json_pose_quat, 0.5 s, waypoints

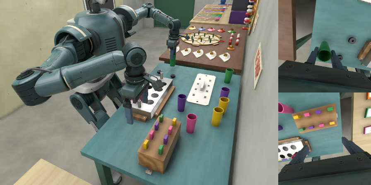R 400 -335 203, 0 1 -100, 1 -100 -1, 110. L 310 380 95, 0 0 -100, -2 -100 0, 41. Base. Camera 645 -785 627, -38 73 -57, 90 43 -5
{"right": {"position": [0.400, -0.335, 0.203], "rotation": [0.003, -1.000, -0.004, 0.000], "gripper": 0.110}, "left": {"position": [0.310, 0.380, 0.095], "rotation": [0.002, -1.000, 0.008, 0.000], "gripper": 0.041}, "base": [0.000, 0.000, 0.000]}

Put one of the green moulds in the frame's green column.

{"right": {"position": [0.400, -0.336, 0.203]}, "left": {"position": [0.299, 0.265, 0.169], "rotation": [0.004, -1.000, 0.012, -0.001], "gripper": 0.037}}
